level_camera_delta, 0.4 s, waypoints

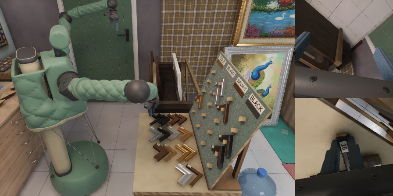R 24 934 1241, 0 100 0, 72 0 69, 15. L -303 449 1906, 0 100 0, -47 0 88, 110. Base. Camera 1689, 0 54 84, 100 1 0

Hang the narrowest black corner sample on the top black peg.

R510463488500500491485 L500500501 B500500500
